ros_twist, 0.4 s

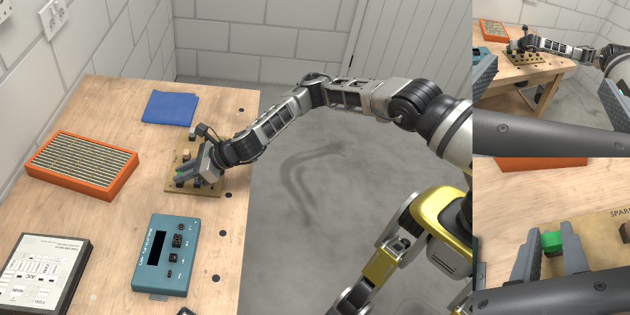R 449 -562 931, 56 -56 -61, -71 -71 -1, 21. L 275 82 1236, 4 -100 -7, -99 -4 13, 110. Camera 802 54 1714, -46 -53 -71, -78 63 4

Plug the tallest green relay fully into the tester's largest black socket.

right_twist: {linear: {x: 0.035, y: 0.049, z: 0.074}, angular: {x: 0.02, y: 0.03, z: 0.00}}
right_gripper: {position: 0.000}
left_twist: {linear: {x: 0.000, y: 0.000, z: 0.000}, angular: {x: 0.00, y: 0.00, z: 0.00}}
left_gripper: {position: 0.110}
